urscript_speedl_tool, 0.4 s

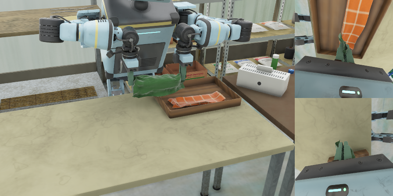R -74 627 1267, -1 100 0, -26 0 97, 4. L 159 628 1323, 0 100 -1, 27 -1 -96, 5. Base. Camera 757, 0 49 87, 100 0 0

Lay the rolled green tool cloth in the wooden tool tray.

speedl(in_tool([-0.190, 0.093, 0.003, 0.00, 0.01, 0.03]), a=5) # right
rq_move(255) # right
speedl(in_tool([0.191, -0.086, 0.001, 0.00, 0.00, 0.00]), a=5) # left
rq_move(255) # left
set_base([0.000, 0.000, 0.000])
